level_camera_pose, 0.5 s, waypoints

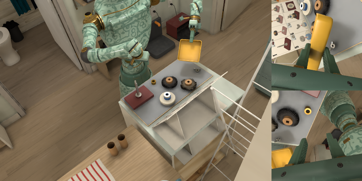R -109 978 1037, 13 91 39, -95 0 31, 45. L 199 1012 1215, -23 64 -73, 20 77 61, 29. Base. Camera 2113, -12 76 64, 99 15 0
R473744509513591539405500531045 L550753554477564427520577561029 B500500500

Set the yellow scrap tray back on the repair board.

R473745509 L541753549477564427521577561019 B502536500
